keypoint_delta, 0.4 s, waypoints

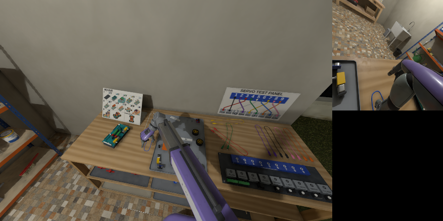R -135 768 520, -2 100 1, -84 -1 -54, 43, tips 15 5 122, 16 90 122, 6 36 87, -8 32 78, -19 32 71. Base. Camera 1679, 0 65 76, 100 0 0

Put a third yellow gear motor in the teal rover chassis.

R562513454449498528498498493t500500500i500500500m500500500r500500500l500500500 B500500500
